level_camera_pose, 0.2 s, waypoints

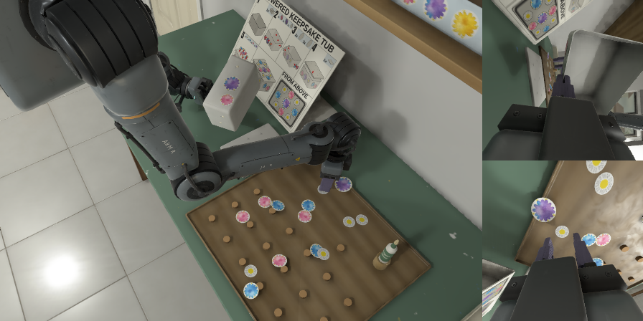R 224 866 566, 0 100 0, -22 0 -98, 42. L -54 826 834, 87 -5 -49, -18 -96 -23, 2. Base. Camera 923, -1 81 59, 100 1 0
R556716392500600500478500402042 L487707459587495451482404477002 B500500500

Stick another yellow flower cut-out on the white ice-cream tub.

R555719396502600503479503402042 L487707458587495451482404478000
